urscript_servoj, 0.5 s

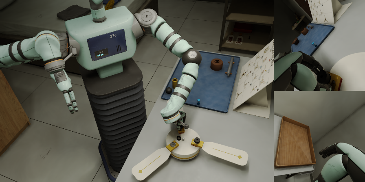R joints 99 79 -64 109 118 -101 85, 472 -241 1336, 0 0 -100, 100 0 0, 81, tips 13 -10 103, 18 89 104, 3 90 105. L joints 66 36 -86 76 126 -128 -128, 420 220 900, 0 0 -100, 64 -77 0, 34, tips 13 -16 104, 18 -63 105, 3 -62 105. Torso joints 372. Base. Camera 1167 -215 1938, -71 21 -67, 37 92 -10
servoj([1.7342, 1.3834, -1.1154, 1.8991, 2.0540, -1.7676, 1.4871]) # right
rq_move(0) # right
set_thumb([0.013, -0.010, 0.103]) # right
set_index([0.018, 0.089, 0.104]) # right
set_middle([0.003, 0.090, 0.105]) # right
servoj([1.1471, 0.6206, -1.5080, 1.3277, 2.2002, -2.2302, -2.2413]) # left
rq_move(147) # left
set_thumb([0.013, -0.016, 0.104]) # left
set_index([0.018, -0.063, 0.105]) # left
set_middle([0.003, -0.062, 0.105]) # left
set_torso([0.372])
set_base([0.000, 0.000, 0.0000])

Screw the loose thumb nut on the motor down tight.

servoj([1.7345, 1.3844, -1.1150, 1.9002, 2.0549, -1.7676, 1.4875]) # right
servoj([1.1138, 0.6947, -1.4436, 1.1143, 2.5333, -1.9501, -1.7766]) # left
rq_move(145) # left
set_middle([0.003, -0.063, 0.105]) # left
set_base([0.000, 0.000, -0.0004])
